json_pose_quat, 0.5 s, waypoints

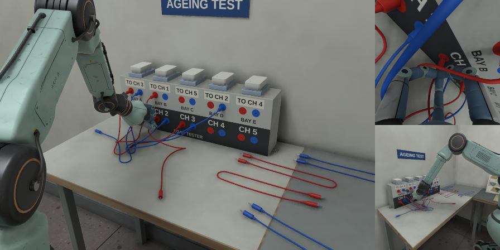R 600 300 51, 77 -3 -64, 28 -88 38, 0, tips 0 -8 132, 5 3 131, -6 7 134. Base. Camera -153 -468 546, 71 56 -43, 61 -79 -3
{"arm": {"position": [0.600, 0.300, 0.051], "rotation": [0.115, 0.879, 0.215, 0.410], "gripper": 0.000, "thumb": [0.000, -0.008, 0.132], "index": [0.005, 0.003, 0.131], "middle": [-0.006, 0.007, 0.134]}, "base": [0.000, 0.000, 0.000]}

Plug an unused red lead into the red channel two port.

{"arm": {"position": [0.610, 0.306, 0.053], "rotation": [0.115, 0.792, 0.251, 0.544], "gripper": 0.008, "thumb": [0.000, 0.007, 0.120], "index": [-0.012, -0.007, 0.115], "middle": [0.013, -0.008, 0.112]}}
